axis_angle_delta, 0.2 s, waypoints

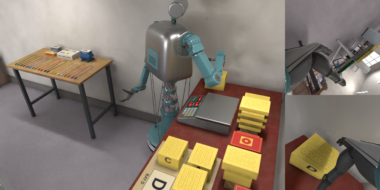R 392 -181 949, 0 0 -100, 82 58 0, 96, tips 16 -36 106, 21 130 107, 4 131 108. L -379 236 740, -92 2 39, 39 1 92, 96, tips 15 12 123, 21 -106 124, 4 -106 125. Base. Camera -970 -1553 1933, 34 77 -54, 89 -45 -7

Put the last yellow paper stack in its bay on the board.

right position: 0.6 3.3 -3.5; rotation: 0.11 -0.11 0.99 3.3; thumb: -0.1 0.0 0.1; index: 0.0 0.1 0.0; middle: 0.0 0.0 0.0
left position: 0.0 0.0 0.1; rotation: -0.30 -0.80 0.52 0.3
base: 0.0 0.0 0.0
